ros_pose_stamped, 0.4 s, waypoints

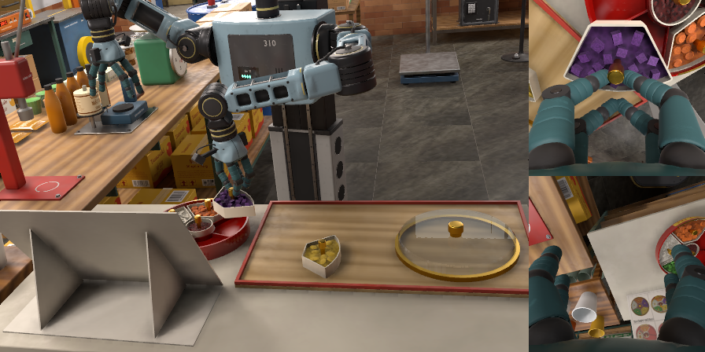R 351 -320 331, 0 0 -100, 0 100 0, 112, tips 19 -66 131, 19 66 131, -19 66 131, -19 -66 131. L 434 77 136, -11 6 -99, -47 -88 0, 8, tips 18 11 129, 19 -13 130, -19 -4 129, -19 5 130. Base. Camera 1523 803 751, -78 -47 -42, -46 88 -12
right_pose: {position: {x: 0.3512, y: -0.3200, z: 0.3306}, orientation: {x: 0.000, y: -1.000, z: 0.000, w: 0.001}}
right_gripper: {position: 0.1117}
right_thumb: {thumb_x: 0.0186, thumb_y: -0.0658, thumb_z: 0.1312}
right_index: {index_x: 0.0186, index_y: 0.0657, index_z: 0.1312}
right_middle: {middle_x: -0.0186, middle_y: 0.0657, middle_z: 0.1312}
right_ring: {ring_x: -0.0186, ring_y: -0.0657, ring_z: 0.1312}
left_pose: {position: {x: 0.4338, y: 0.0775, z: 0.1355}, orientation: {x: -0.968, y: 0.242, z: 0.060, w: 0.017}}
left_gripper: {position: 0.0081}
left_thumb: {thumb_x: 0.0184, thumb_y: 0.0112, thumb_z: 0.1293}
left_index: {index_x: 0.0186, index_y: -0.0131, index_z: 0.1300}
left_middle: {middle_x: -0.0186, middle_y: -0.0040, middle_z: 0.1291}
left_ring: {ring_x: -0.0186, ring_y: 0.0050, ring_z: 0.1296}
base: {forward: 0.0000, left: 0.0000, turn_left: 0.000}

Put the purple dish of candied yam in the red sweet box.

right_pose: {position: {x: 0.3511, y: -0.3201, z: 0.3305}, orientation: {x: 0.000, y: -1.000, z: 0.000, w: 0.000}}
left_pose: {position: {x: 0.4161, y: 0.0541, z: 0.1191}, orientation: {x: -0.886, y: 0.460, z: 0.053, w: 0.029}}
left_gripper: {position: 0.0000}
left_thumb: {thumb_x: 0.0184, thumb_y: -0.0158, thumb_z: 0.1133}
left_index: {index_x: 0.0196, index_y: 0.0299, index_z: 0.0940}
left_middle: {middle_x: -0.0186, middle_y: 0.0340, middle_z: 0.0951}
left_ring: {ring_x: -0.0186, ring_y: -0.0339, ring_z: 0.0946}
